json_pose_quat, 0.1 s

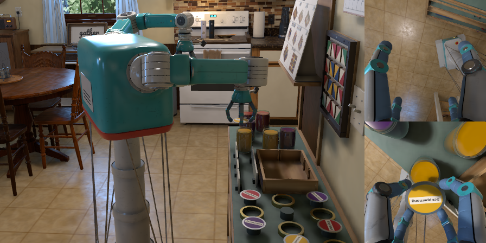R 470 -34 153, 0 0 -100, -47 -88 0, 64, tips 0 -38 123, 39 0 123, 0 39 123, -39 0 123. L 390 342 308, 0 0 -100, 53 -85 0, 126, tips 0 73 123, 73 0 123, 0 -73 123, -73 0 123. Base. Camera -350 -1399 687, 36 87 -32, 92 -39 -2
{"right": {"position": [0.470, -0.034, 0.153], "rotation": [0.001, 0.970, -0.242, -0.001], "gripper": 0.064, "thumb": [0.000, -0.038, 0.123], "index": [0.039, 0.000, 0.123], "middle": [0.000, 0.039, 0.123], "ring": [-0.039, 0.000, 0.123]}, "left": {"position": [0.390, 0.342, 0.308], "rotation": [0.001, 0.962, 0.273, -0.002], "gripper": 0.126, "thumb": [0.000, 0.073, 0.123], "index": [0.073, 0.000, 0.123], "middle": [0.000, -0.073, 0.123], "ring": [-0.073, 0.000, 0.123]}, "base": [0.000, 0.000, 0.000]}

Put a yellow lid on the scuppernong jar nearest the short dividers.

{"right": {"position": [0.475, -0.032, 0.149], "gripper": 0.060, "thumb": [0.000, -0.037, 0.123], "index": [0.036, 0.000, 0.123], "middle": [0.000, 0.036, 0.123], "ring": [-0.036, 0.000, 0.123]}}
